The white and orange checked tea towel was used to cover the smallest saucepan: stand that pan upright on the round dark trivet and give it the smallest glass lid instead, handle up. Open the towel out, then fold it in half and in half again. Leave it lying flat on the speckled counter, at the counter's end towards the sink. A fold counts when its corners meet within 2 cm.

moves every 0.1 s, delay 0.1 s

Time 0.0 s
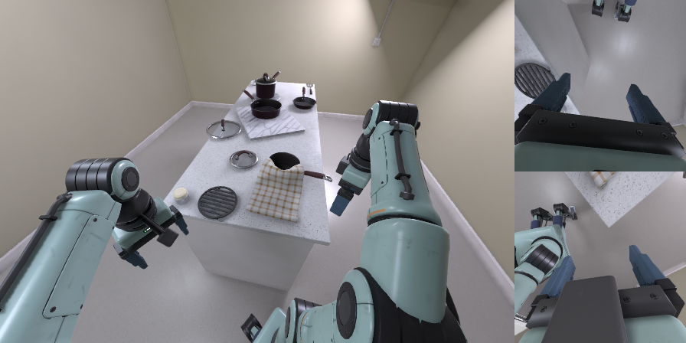C543 R557593323500600500567500574094e532558256 L441602295500600500433500426094e448567225

hold
R500497500e508498498 L500497500e499497500
R499490501e519491495 L499489501e497488500
R499480501e527483493 L499478501e495477499
R499472502e528478495 L498470502e493468499
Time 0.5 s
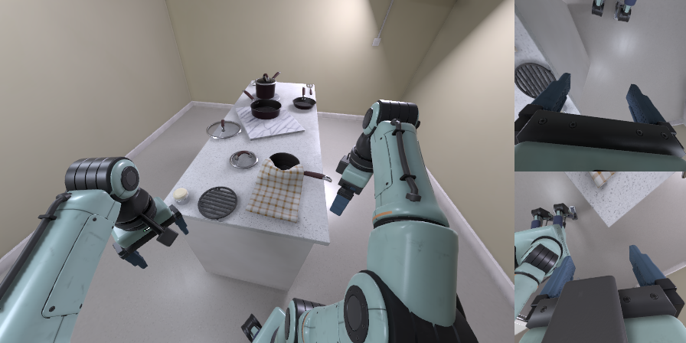C543 R556593323500600500567500574094e537559255 L441602296500600500433500426094e447567225

R498469502500500501500e525477497 L498468502500500500500e491464498
R498471501e521478499 L498471501e490464497
R500477500500500500500e517481498 L501478500e489464494
R502487498e515489498 L502489498e491474494
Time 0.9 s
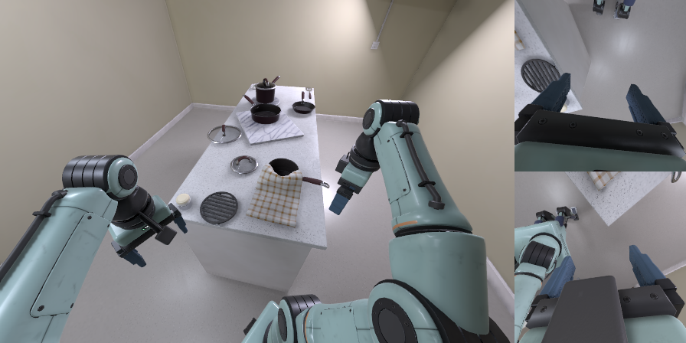C543 R556593323499600500567500574094e545561254 L441602296500600500433500426094e444565224

Re511496498 Le494486496
hold
hold
R503499498500500500500
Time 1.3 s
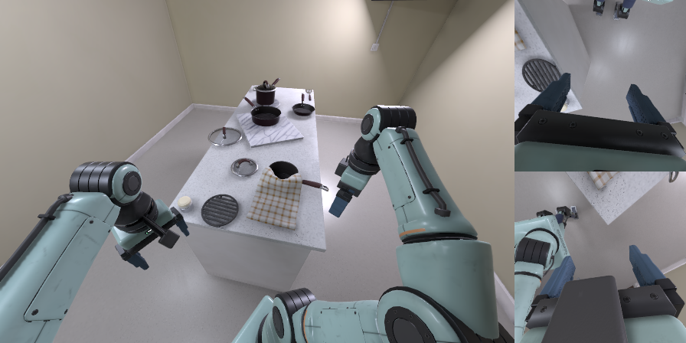C543 R556595323500600500567500574094e547563253 L441604295500600500433500426094e443564223

hold
hold
R496504503500499500500 L499500501
R494510504500498500495
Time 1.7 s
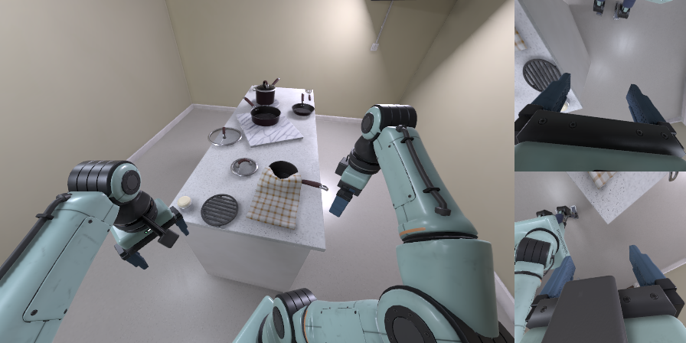C543 R556595323500600500567500574094e548563253 L441604296500600500433500426094e443564223

R486521510500496500500
R478532517500494500495
R470543523500492500500
R466550525500490500495
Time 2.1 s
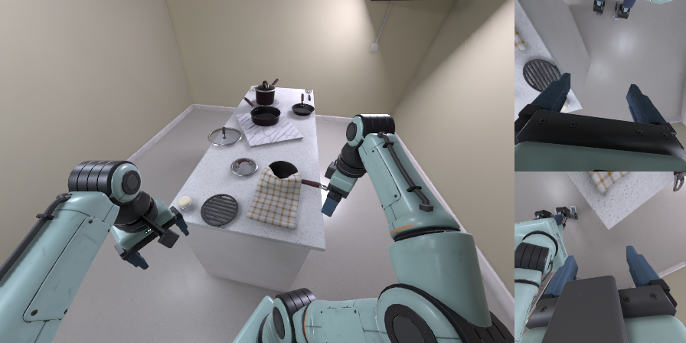C543 R550604328500600500562500578084e548563255 L441603296500600500433500426094e443564223

R464553526500489500500
R464553526500489500496
R464553527501489500500
R463553527501489500495
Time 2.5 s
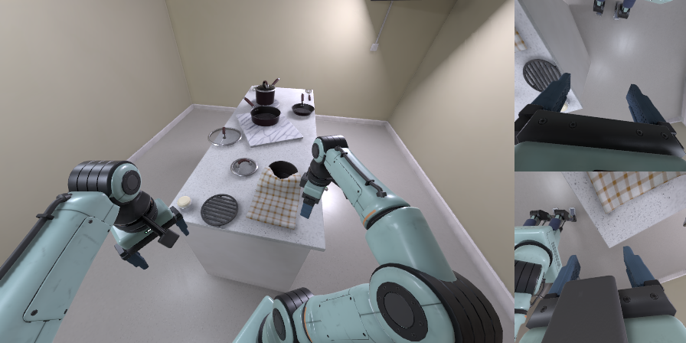C543 R538622337501600499552500586075e547562263 L441603296500600500433500426094e443564223

R463553527501490501500
R463553527500490501495
R464553527500490501500
R464553527500489500496
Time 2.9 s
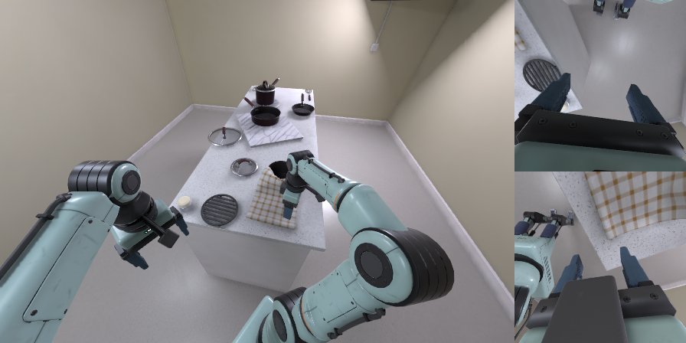C543 R527638345500600499543500591065e545561273 L441603296500600500433500426094e443564223

R466551526501489500500
R468548524501490500500
R475538519501493500500
R482527514501495500500
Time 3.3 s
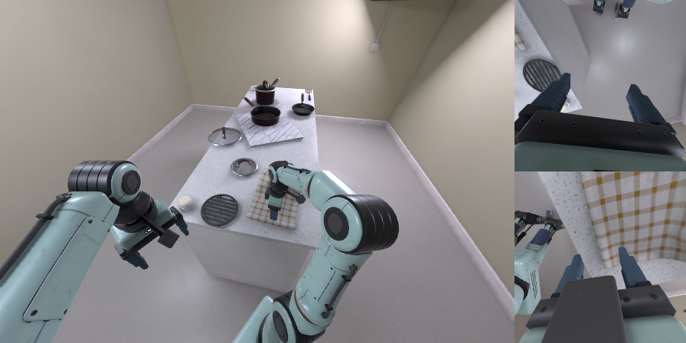C543 R516656353501600499531500595061e539563289 L441603296500600500433500426094e443564223

R490514508
hold
R499501501
hold
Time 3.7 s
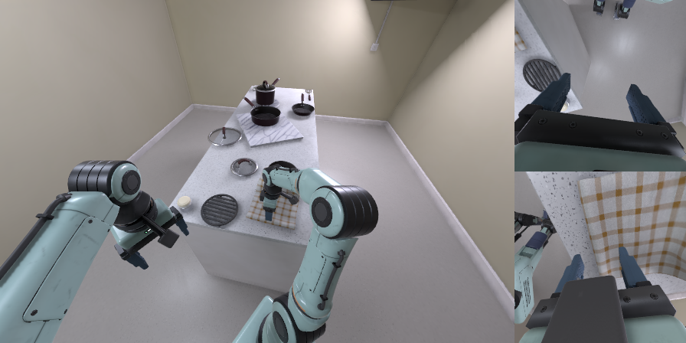C543 R512661356501600500528499596061e536565296 L441603296500600500433500426094e443564223

hold
R502504500
R503510500
R505519499
R506526499
R505529499
